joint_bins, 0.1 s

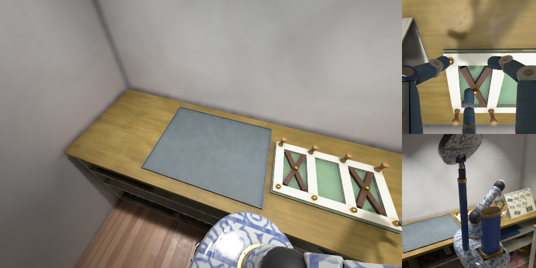R joints 83 50 46 80 -37 65 -91, 367 -451 157, 0 0 -100, 51 86 0, 64, tips 0 -40 146, 34 20 147, -35 20 147. Torso joints 577. Base. Camera 12 176 776, 60 21 -78, 33 -94 0

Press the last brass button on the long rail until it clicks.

134 118 131 138 132 127 129 114 128 128 128 128 128 128 128 128 128 128 128 128 128
